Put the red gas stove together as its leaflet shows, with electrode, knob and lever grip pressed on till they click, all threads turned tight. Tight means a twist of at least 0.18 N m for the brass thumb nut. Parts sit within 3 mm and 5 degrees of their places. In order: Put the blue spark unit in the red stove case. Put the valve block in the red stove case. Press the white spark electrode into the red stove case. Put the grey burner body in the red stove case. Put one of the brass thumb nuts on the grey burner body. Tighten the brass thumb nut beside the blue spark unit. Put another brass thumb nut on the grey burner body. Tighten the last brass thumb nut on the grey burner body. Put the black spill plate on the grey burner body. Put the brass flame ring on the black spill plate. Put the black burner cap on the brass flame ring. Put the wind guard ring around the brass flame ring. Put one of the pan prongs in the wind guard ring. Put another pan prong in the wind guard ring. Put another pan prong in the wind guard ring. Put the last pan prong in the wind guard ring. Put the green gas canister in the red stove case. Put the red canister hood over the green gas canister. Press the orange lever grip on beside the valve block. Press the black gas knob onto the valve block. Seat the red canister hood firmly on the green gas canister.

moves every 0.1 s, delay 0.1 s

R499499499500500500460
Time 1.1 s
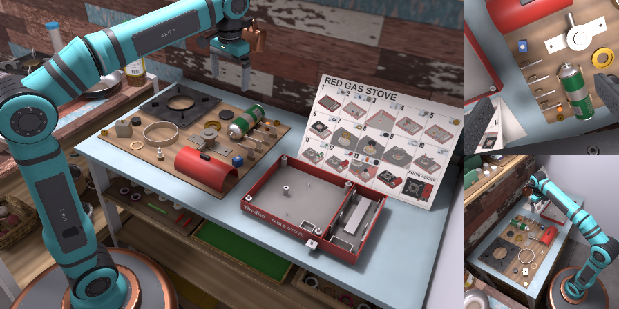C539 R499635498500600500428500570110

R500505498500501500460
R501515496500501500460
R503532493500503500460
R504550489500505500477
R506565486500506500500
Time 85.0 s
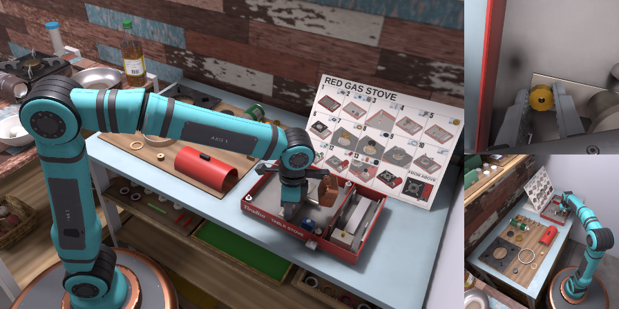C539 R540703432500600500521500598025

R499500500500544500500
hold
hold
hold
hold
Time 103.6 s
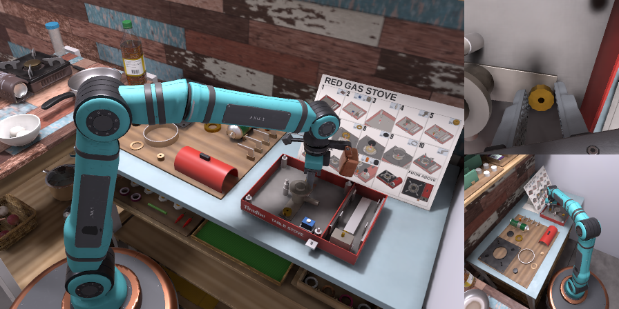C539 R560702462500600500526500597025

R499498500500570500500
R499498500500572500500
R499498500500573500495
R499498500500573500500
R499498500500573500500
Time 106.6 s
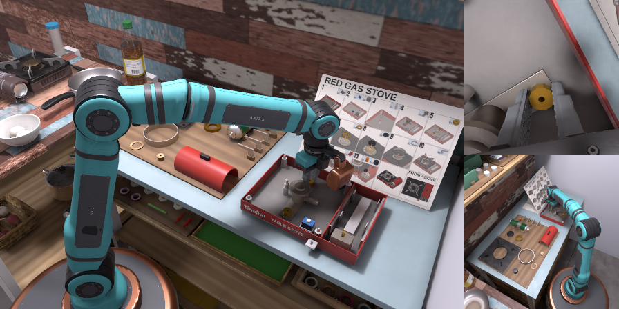C539 R560702462500600500585500552023

R499499500500573500500
R499499500500573500500
R499499500500573500500
R499499500500570500500
R499499500500551500500
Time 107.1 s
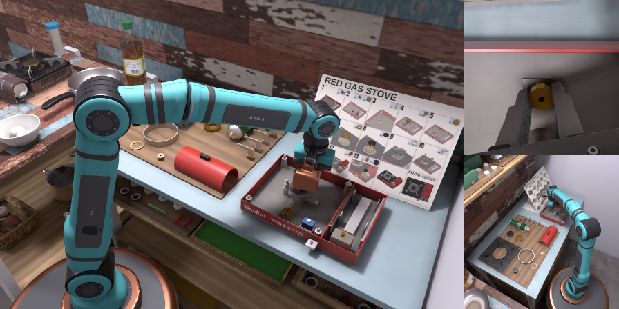C539 R560702462500600500590500456023

R499499500500525500510
R499499500500489500500
R499499500500460500500
R498498500500440500500
R498498500500431500500
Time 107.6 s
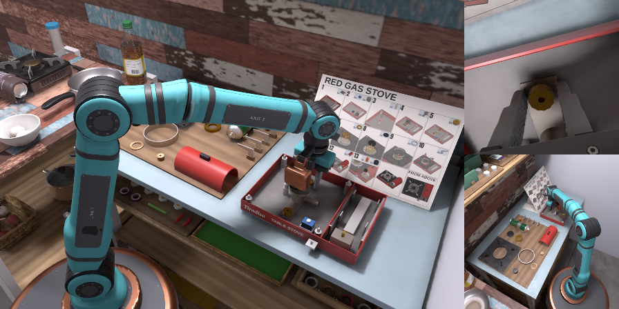C539 R560702462500600500586500449033

R498498500500428500500
R499498500500427500500
R499498500500427500500
R499499500500427499500
R498499500500427499500
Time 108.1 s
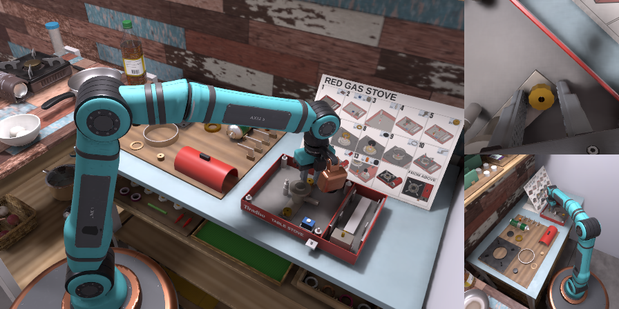C539 R560702462500600500590501544033

R498499500500427499500
R499498500500430500500
R499498500500449500500
hold
hold
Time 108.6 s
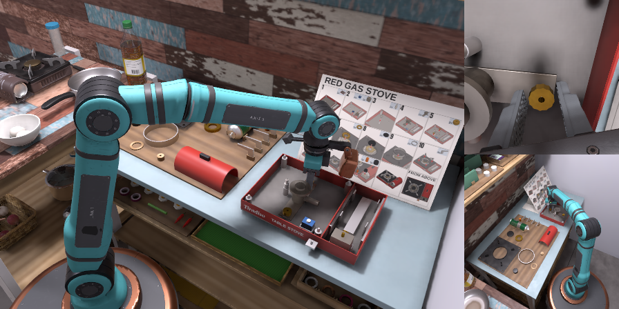C539 R560702462500600500521500598033

hold
hold
hold
R499499500500522500487
R499499500500545500500
R499499500500563500500
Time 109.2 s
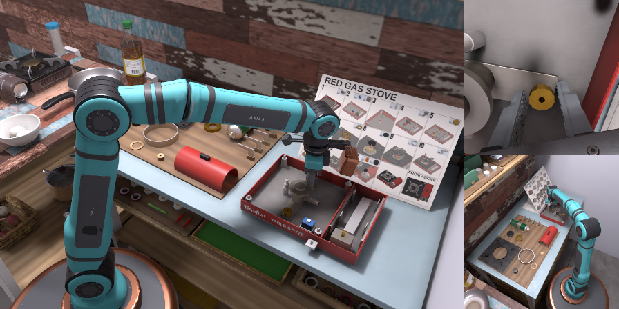C539 R560702462500600500520500598029

R499499500500570500500
R499499500500572500500
R499499500500573500495
R499499500500573500500
R499499500500573500500
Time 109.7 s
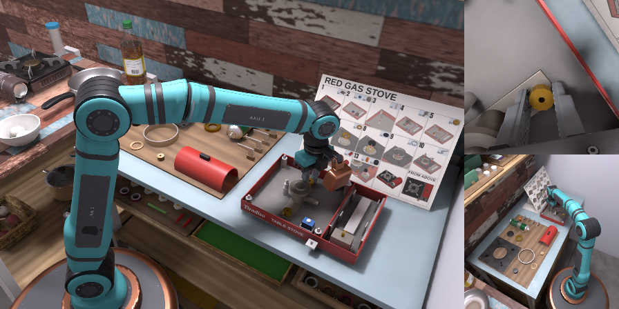C539 R560702462500600500590500543025

R499499500500573500500
R499499500500573500500
R499499500500569500500
R499499500500551500500
R499499500500525500510
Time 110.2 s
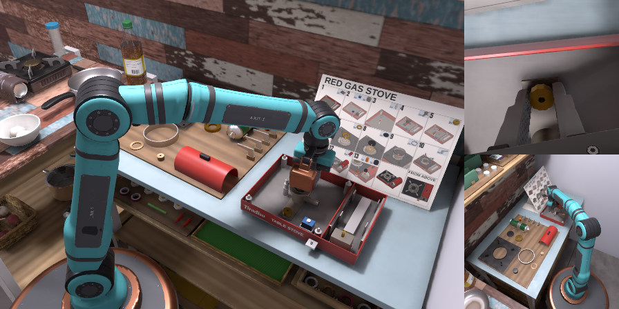C539 R560702462500600500585500447025

R499499500500490500508
R498499500500460500500
R498498500500440500500
R498498500500431499500
R499498500500428499500
